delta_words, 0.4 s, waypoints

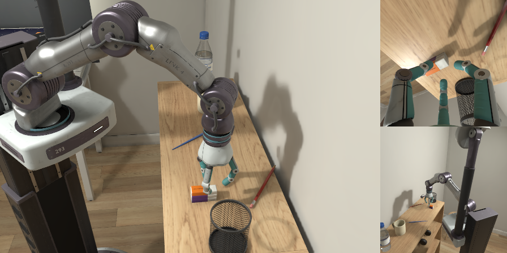R 55 570 575, -1 100 0, 57 1 -82, 42, tips 0 -28 123, 24 14 123, -24 14 123. Camera 1679, 0 58 81, 100 0 0

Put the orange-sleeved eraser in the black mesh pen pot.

R right 1 down 23 away 1 tipaway 0 open 1t500500500i500500500m500500500
